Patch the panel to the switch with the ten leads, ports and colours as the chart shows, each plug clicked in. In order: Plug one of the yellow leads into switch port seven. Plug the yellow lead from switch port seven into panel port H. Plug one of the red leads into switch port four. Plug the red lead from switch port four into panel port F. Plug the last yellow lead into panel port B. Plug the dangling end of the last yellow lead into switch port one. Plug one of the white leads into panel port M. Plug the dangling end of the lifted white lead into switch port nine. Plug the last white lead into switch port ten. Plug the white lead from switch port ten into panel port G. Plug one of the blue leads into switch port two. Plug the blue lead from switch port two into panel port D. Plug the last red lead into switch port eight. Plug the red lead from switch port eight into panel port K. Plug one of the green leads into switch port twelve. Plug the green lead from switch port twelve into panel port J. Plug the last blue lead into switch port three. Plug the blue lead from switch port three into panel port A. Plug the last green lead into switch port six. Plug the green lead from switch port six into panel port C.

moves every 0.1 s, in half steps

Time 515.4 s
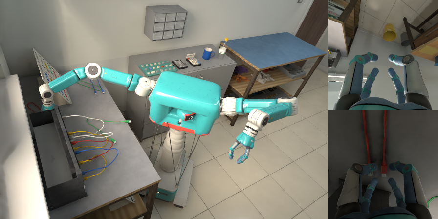C541 R361782520496600496600504504039t500474623i526500623m500526623r474500623e423705555 L614710417468582453591540508036t500524623i525500623m500475623r475500623e689676484

R500524500
R500518500
R502514501
hold
R500502500
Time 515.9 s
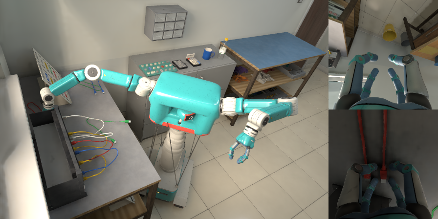C541 R361787520496600496600504505039t500474623i526500623m500526623r474500623e423707554 L614710417468582453591540508036t500524623i525500623m500475623r475500623e689676484

Rt500504500i496500500m500497500r504500500 L499498502
Rm500496500r505500500
Rt500504500r505500500
Rt500504500i496500500m500496500r505500500
Rt500504500i496500500m500496500r505500500
